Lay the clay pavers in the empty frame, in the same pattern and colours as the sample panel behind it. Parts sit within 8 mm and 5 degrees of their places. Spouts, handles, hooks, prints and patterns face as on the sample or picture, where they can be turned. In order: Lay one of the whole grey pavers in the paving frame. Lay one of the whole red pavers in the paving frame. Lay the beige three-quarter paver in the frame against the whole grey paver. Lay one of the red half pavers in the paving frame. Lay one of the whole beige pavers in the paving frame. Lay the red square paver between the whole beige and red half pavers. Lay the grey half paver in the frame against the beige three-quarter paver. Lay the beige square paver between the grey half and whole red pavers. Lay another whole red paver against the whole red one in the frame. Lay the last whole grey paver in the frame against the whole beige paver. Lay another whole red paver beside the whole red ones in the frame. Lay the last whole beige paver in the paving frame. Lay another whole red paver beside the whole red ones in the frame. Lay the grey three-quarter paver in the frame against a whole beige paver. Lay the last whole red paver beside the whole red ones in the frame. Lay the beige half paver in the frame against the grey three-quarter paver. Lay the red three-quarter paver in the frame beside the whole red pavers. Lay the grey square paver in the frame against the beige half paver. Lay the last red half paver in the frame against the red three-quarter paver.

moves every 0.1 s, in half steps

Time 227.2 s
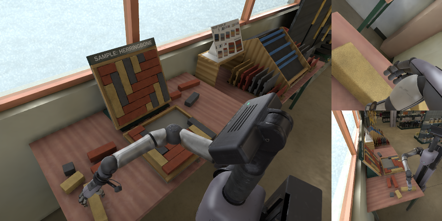C541 R436721344500600500415500447057t513504605i518574606m503574605r489574602e520665392

R500528498i500499500m500499500
Rt501513500i500492500m500495500
Rt500501500i500501500m501500500
Rt499500500i500501500
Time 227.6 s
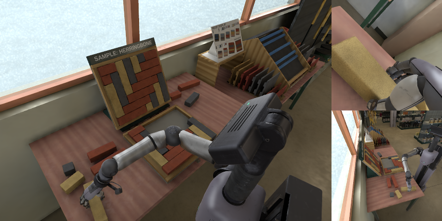C541 R436725344500600500415500447047t513510605i518569606m503571605r489573602e520666392

Rt500496500m500502500
Rt500498500
hold
Rt500504500i500497500m500496500r500496500
Rt500505500i500496500m500495500r500495500
Ri500496500m500495500r500495500
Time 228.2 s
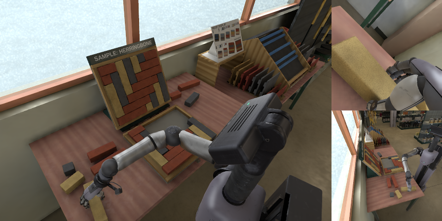C541 R436725344500600500415500447048t513509605i518570606m503570605r489571602e519666392

Rt500504500i500496500m500495500r500495500
Rt500499500i500495500m500500501r500495500
Rt500504500i500498500m500499500r500499500
Rt501517498i500492499m500496499r500498500
Rt502529494i500487498m500492498r500497499
Rt502531492i500484497m500492498r500496499
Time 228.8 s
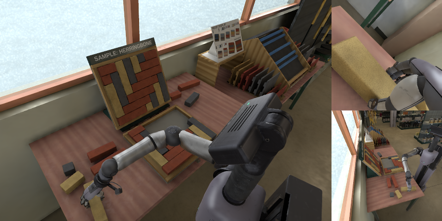C541 R436725344500600500415500447043t513511605i518567606m503568605r489568602e519666392

Rt502531492i499482497m500489498
hold
R502496498e502504502
R502490498i500482496e502504502
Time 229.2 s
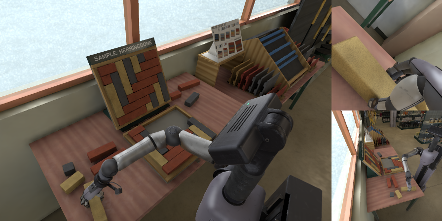C541 R436725344500600500415500447043t513512605i517567606m503567605r489567602e519666392

R502482498
R502470500
R500454498
R500442498
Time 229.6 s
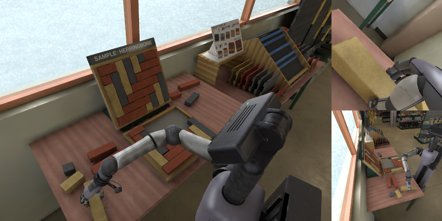C541 R436722344500600500415500447043t513511605i517567605m503567606r489567602e520666392

R500430498
R502426498
R502428498
R502436498e502478504
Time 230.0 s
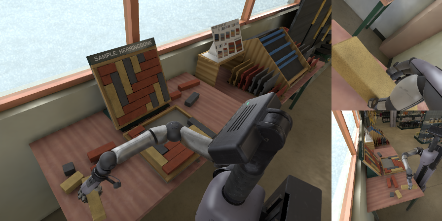C541 R436711344500600500415500447043t513511605i517567605m503567606r489567602e520660393

R502448498e500484500
R502460498t501531491r501496500
R502472498
hold
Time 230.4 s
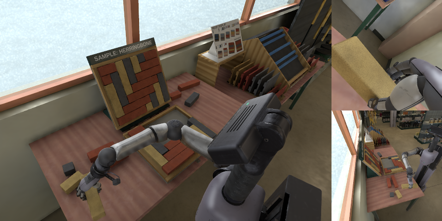C541 R436706344500600500415500447043t513511605i517567605m503567606r490567602e520658393

hold
hold
R502494498
hold
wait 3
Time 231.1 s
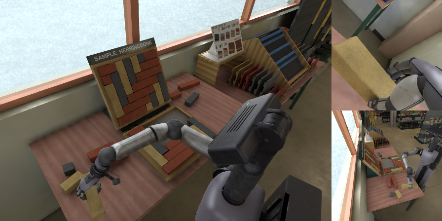C541 R436706344500600500415500447043t513512605i517567605m503567606r490567602e520658393

R504494498
Rt500531491
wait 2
R505488507
R511484515
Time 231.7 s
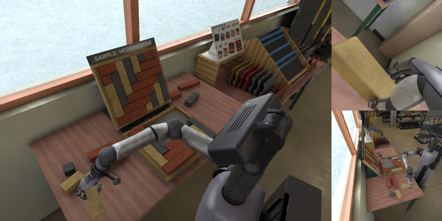C541 R437706344500600500415500447043t513511605i517567605m503567606r490567602e521658394

R515480526
R520480536500498500500
R526480545
R529482553500496500500
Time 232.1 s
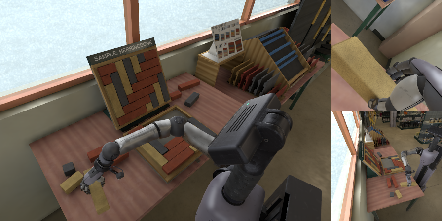C541 R439704349500600500415500447043t513511605i517567605m503567606r490567602e524657398

R534484564e542502544
R539486570500496500500e545510547
R542488579500496500500e553512550
R546490583500496500500e555506548
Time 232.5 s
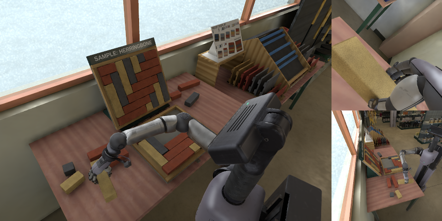C541 R445702361500600500416500445043t513511605i517567605m503567606r490567602e531658405

R548492585500496500500e558504546
R549492587500496500500e562506544
R551490590500496500500
R553494592502496500500
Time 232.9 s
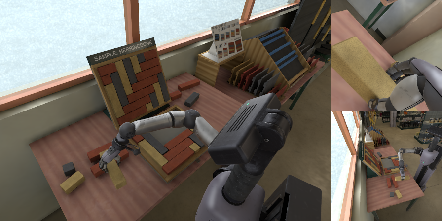C541 R453702375500600500418500443043t512511605i517567605m503567606r490567602e540659412

R555492592500494500500
R559492594
R561492597500494500500e569508531
R562492599e566512525
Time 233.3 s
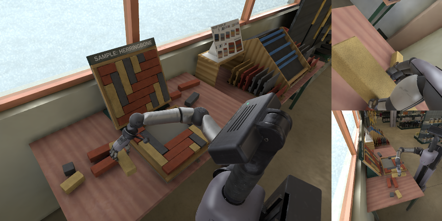C541 R462702391500600500419500441043t512511605i517567605m503567606r490567602e551660417

R566494601502494500500
R568494603
R572494606502494500500
R572492606500494500500
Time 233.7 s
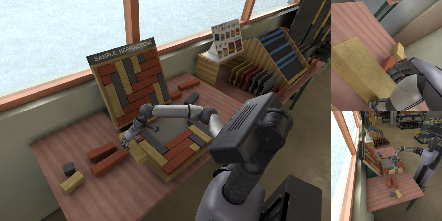C541 R472702407500600500421500439043t512511605i517567605m503567606r490567602e562661421

R574492606500494500500
R574492604500494500500e550506507
R576492602500494498500
R576492600500494498500
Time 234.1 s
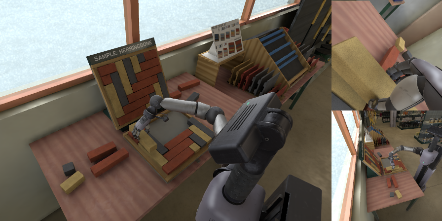C541 R484702424500600500423500436043t512511605i517567605m503567606r490567602e570662422

R574492598
R573492594500496500500
R568492585502496500500
R561492575502496500500
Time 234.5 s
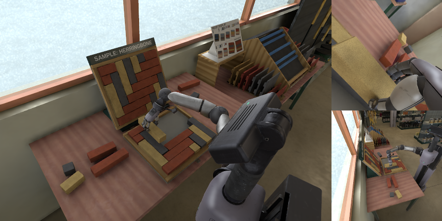C541 R495702439500600500425500434043t512511605i517567605m503567606r490567602e575661423

R550492559502496500500
R540492546500496500500
R529492533
R520492522
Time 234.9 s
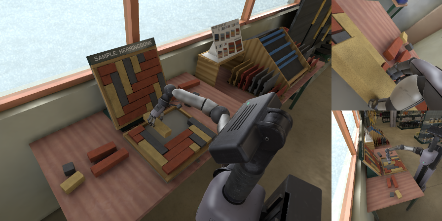C541 R501702447500600500426500433043t512511605i517567605m503567606r490567602e577661423

hold
R508492503
hold
hold
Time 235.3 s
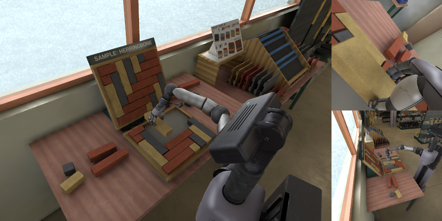C541 R502702448500600500426500433043t512511605i517567605m503567606r490567602e577661423

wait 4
R499492494
hold
hold
R500490496
hold
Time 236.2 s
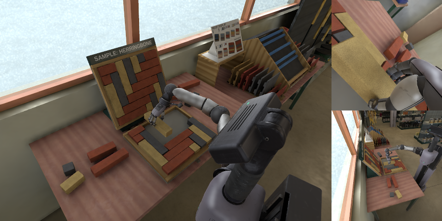C541 R502702448500600500426500433043t512511605i517567605m503567606r490567602e577661423

hold
hold
R504500496502498500500e500508498
R506512497
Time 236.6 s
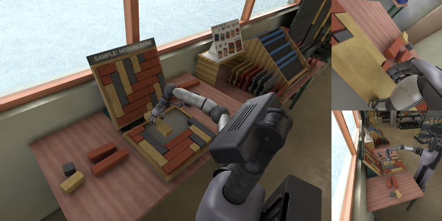C541 R502702448500600500426500432043t512511605i517567605m503567606r490567602e577661423

R506538497502496500500
R504560496
R502570496
R500566496
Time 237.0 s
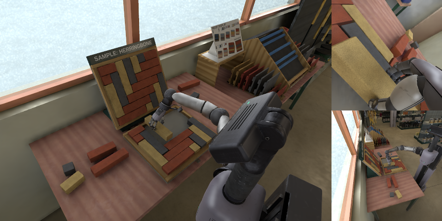C541 R502712448500600500427500431043t512511605i517567605m503567606r490567602e577664422

R500554496
R502542496
R500526498
R500516498
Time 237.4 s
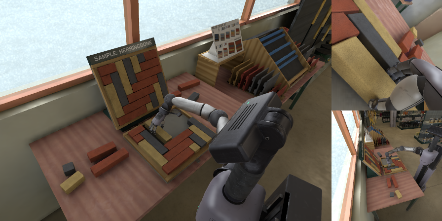C541 R502720448500600500427500431043t512511605i517567605m503567606r490567602e576667422

R498508498
R500504498
R500500498
hold
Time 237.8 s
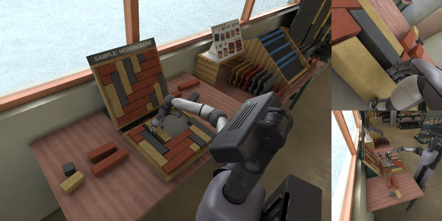C541 R502721448500600500427500431043t512511605i517567605m503567606r490567602e575667422

Rm502490497r499495499
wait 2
R500500496t500516497i500491499m500495499r500498500
Rt500501500i500501500m499500500r501500500
Rt500499500i500502500m499502500r501502500
Rt500498500i500503500m499503500r500503500
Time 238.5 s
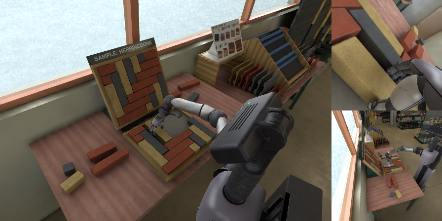C541 R502722448500600501427500431047t512509605i518568605m503568605r489568602e575668422

Rt500497500i500504500m500504500r500504500
R502500498498500502500t500494500i500506500m500506500r500506500
R502492500489502513500t500496500i500503500m500503500r500503500
R504484502477502524500t500499500
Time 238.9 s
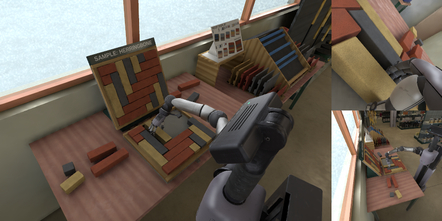C541 R502721448497600498427496432056t512504605i518573605m503573605r489573602e575668422

R504478504469502533500
R502476504466502537500t500502500
R494482497473502529500
R485488486482502520500
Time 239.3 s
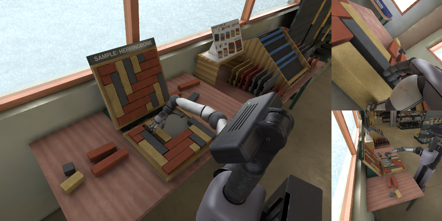C541 R502718448479596482429472435055t512505605i518573605m503573605r489573602e576670422

R478492480e498514498
R474496475
R478498478
R484496482t500503500
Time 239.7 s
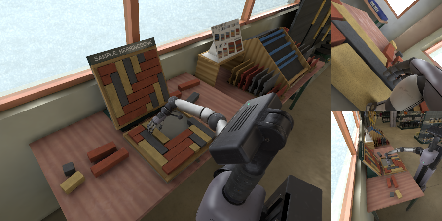C541 R498718445477595479430469436056t512504604i518573605m503573605r489573602e575672422

hold
Rt501503500
R498498496t501503500
hold
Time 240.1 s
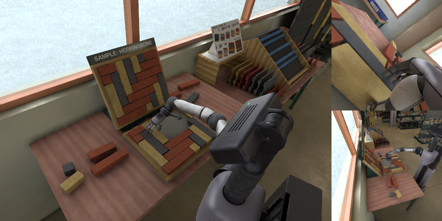C541 R497718444477595479430469436055t513505604i518573605m503573605r489573602e575672422

Rt500504500
hold
hold
hold
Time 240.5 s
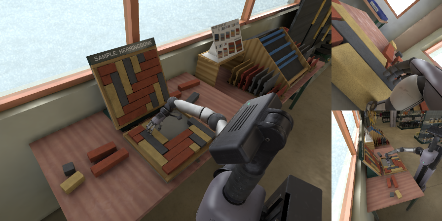C541 R497718444477595479430469436054t513506604i518573605m503573605r489573602e575672422

hold
R498498498
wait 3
R504492502t500493501i500508500m500508500r500508500
R508482505t500490500i500510500m500510500r500510500
R510466505505500494500t500489500
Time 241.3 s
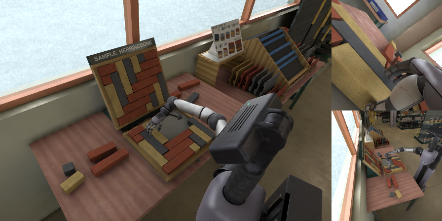C541 R497717445477595479430469436065t513501605i518579606m503579606r489579602e575672422

R506454503509500489500t500495500
R498454496511504489500t500498500
R487460491509510491500t500501500
R474470481507520493500
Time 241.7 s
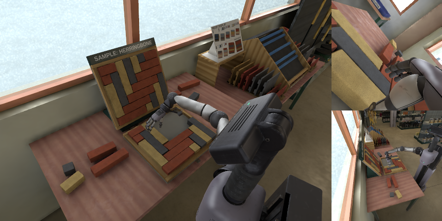C541 R497711445481597484427475436074t513496605i518583606m503582605r489583602e577668422

R460478474505528492500
R448484463505536492500
R436488455505544492500
R433492451505548492500
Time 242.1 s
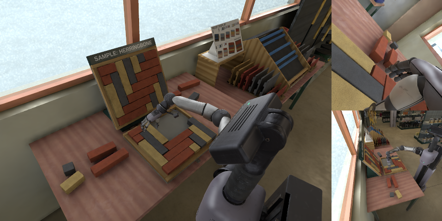C541 R490708441483598490416480449074t513496605i518583606m503582605r489583602e579666422

R431494449505550490500e498490500
R429496449505550490500
R429496447505550490500
R429496445503550490500
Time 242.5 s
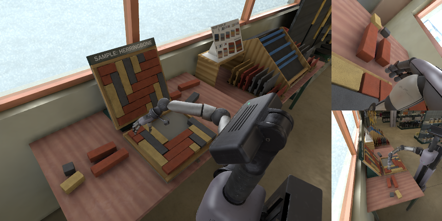C541 R481708435487599496406486470074t513496605i518583606m503582605r489583602e577664422

R431496443501550490500
R433496443501552490500
R435498443501552490500
R435498443501552490500e429484491
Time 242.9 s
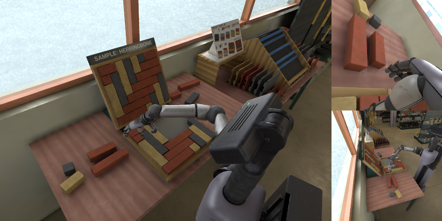C541 R471708426492600500400492496074t513496605i518583606m503582605r489583602e569660422

R436498441499552490500
R436498441499552492500
R438498439499552492500
R440496440498552496500
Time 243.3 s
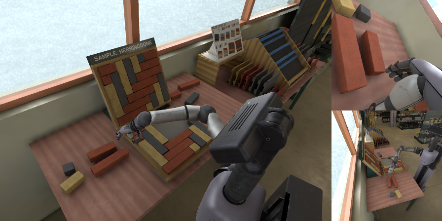C541 R460708417499600501404499526074t513496605i518583606m503582605r489583602e557658420

R440496436498552498500
R442498436500554500500e415500461
R442502434500552500500e410500453
R446506434500550502500e418504452
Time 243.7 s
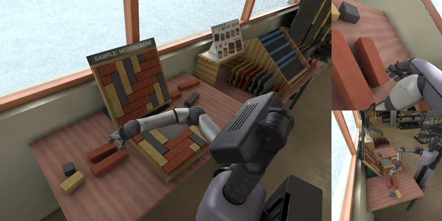C541 R450708407500600500415500552074t513496605i518583606m503582605r489583602e544656414

R452510439500546502500e421502448
R459510448500538502500e431506451
R468512459500530500500
R479510470500520500500
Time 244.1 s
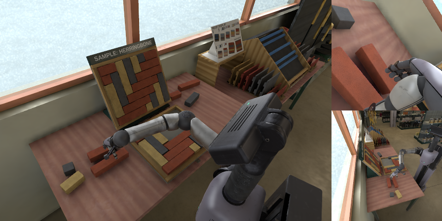C541 R443710399500600500428500570074t513496605i518583606m503582605r489583602e532657406

R488508481502514500500
hold
hold
R500498498500500500500
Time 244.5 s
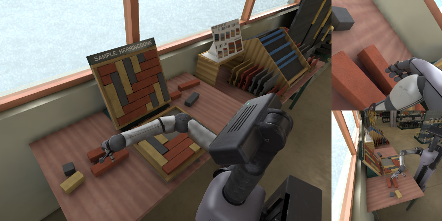C541 R442711397500600501433499574074t513496605i518583606m503582605r489583602e529657404

R500498498
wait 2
R502512498t500503500i500496500m500496500r500496500
R502526498500502500500t500510500i500490500m500490500r500490500
R502542498t500506501i500497501m500498500r500495500
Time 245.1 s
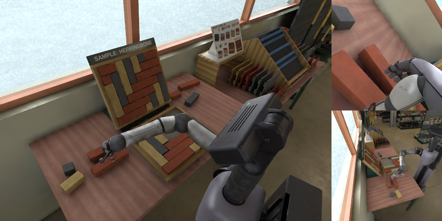C541 R442713397500600500433500574066t513500605i518578606m503579605r489579602e529658404

R500550496t500500499i500499500m500498500
R500554496t500501499i500498499m500497499r500497500
R500552498t500500499i500499499m500495500
R500540498t500503500i500497500e500528498
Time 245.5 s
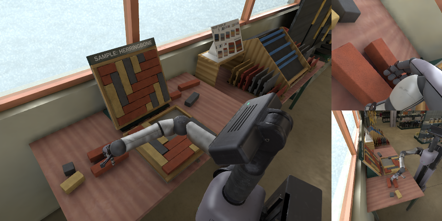C541 R442720397500600500433500574060t513503605i518575605m503575605r489575602e528661403

R502530498t500508500i500496500m500497500e498522498
Rt501520499i500489500m500495500
Rt500504500i500498500m500499500
Rt500496500i500502500m500501500
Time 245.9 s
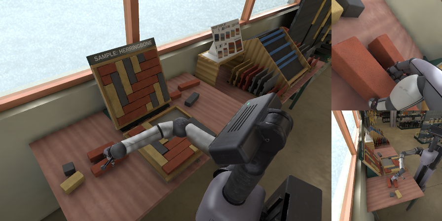C541 R442724397500600500433500574046t513512605i518569605m503570605r489573602e528664403

Rt499493500m500502500
hold
Rt500498500
R500498498t500504500i500496500m500496500r500496500
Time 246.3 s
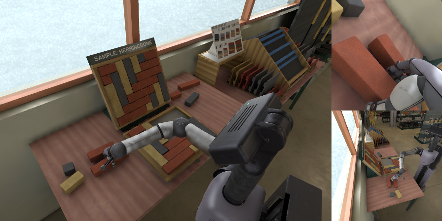C541 R442725397500600500433500574054t512505605i518572605m503572605r489573602e528664403

Rm500495500r500495500
Ri500495500m500495500r500495500
Rt500504500i500495500m501500500r500495500
Rt500504500i500500499m500501500r500499500
Ri500498500m500498500
